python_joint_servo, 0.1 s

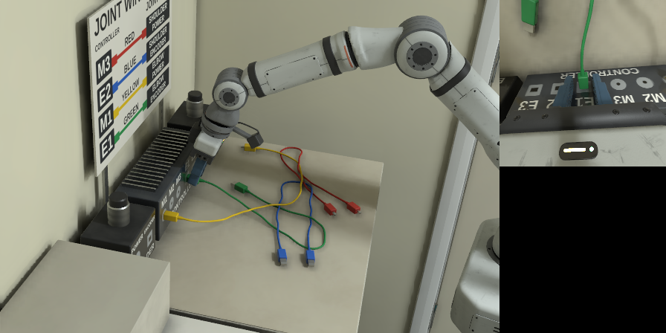R joints -17 43 74 -2 46 6, 744 209 57, 30 6 -95, -22 98 0, 31. Torso joints 380. Camera 103 1393 868, 35 -79 -50, -90 -43 6
arm.servo_j([-0.305, 0.743, 1.284, -0.042, 0.807, 0.109])
arm.gripper.move(0.031)
torso.move(0.380)

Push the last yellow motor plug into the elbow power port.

arm.servo_j([-0.291, 0.684, 1.318, -0.033, 0.826, 0.080])
arm.gripper.move(0.036)
